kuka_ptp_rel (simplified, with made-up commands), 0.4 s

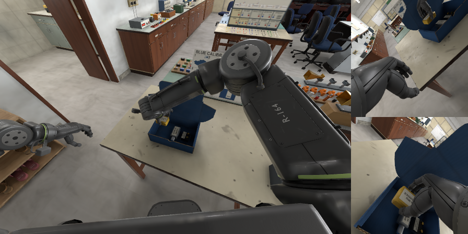R joints 106 -1 -124 94 70 -73 124, 515 39 123, 0 -1 -100, 92 -38 0, 38, tips 11 10 105, 17 61 106, 3 61 106, -11 61 102, -24 89 84. L joints 65 100 -79 125 89 -39 -6, 400 363 152, 0 0 -100, -87 50 0, 36, tips 13 -15 104, 18 -64 105, 3 -64 105, -10 -65 102, -23 -66 92. Torso joints 776. Base. Head -4 50. Camera 131 -2 592, 64 -5 -77, -7 -100 0

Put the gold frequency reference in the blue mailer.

R: PTP_REL {A1 -4.76, A2 -0.74, A3 -0.86, A4 -2.48, A5 -3.80, A6 0.19, A7 0.99}
R: GRIP(24.0)
R: SET_thumb({thumb_x 1.4, thumb_y -0.1, thumb_z -0.1})
L: PTP_REL {A1 0.16, A2 -0.03, A3 0.21, A4 -0.10, A5 0.31, A6 -0.34, A7 -0.13}
L: GRIP(36.1)
SET_torso({t1 -1.9})
